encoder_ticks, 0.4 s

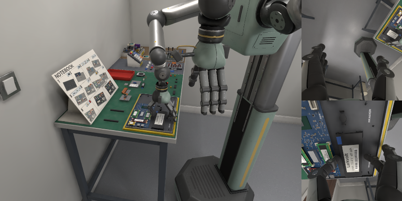R joints 76 11 -111 93 -64 -16 12, 429 7 35, 2 6 -100, -94 35 0, 61, tips 0 -40 144, 23 80 144, 0 39 146, -23 79 145. L joints 150 65 -138 128 -84 22 -126, 397 362 359, 0 0 -100, 1 -100 0, 126, tips 0 76 145, 23 -74 147, 0 -74 147, -23 -74 147. Torso joints 889. Base. Camera 615 798 620, -14 -84 -52, -99 17 0
2909,2171,791,3110,1321,1864,2182,61,0,-40,144,23,80,144,0,39,146,-23,79,145,3757,2792,475,3506,1094,2299,619,126,0,76,145,23,-74,147,0,-74,147,-23,-74,147,889,0,0,2048

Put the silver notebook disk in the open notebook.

2953,2247,814,3194,1283,1877,2275,39,0,-28,145,23,102,129,0,26,147,-23,102,129,3757,2791,476,3507,1094,2299,621,126,0,76,145,23,-74,147,0,-74,147,-23,-74,147,889,0,0,2048
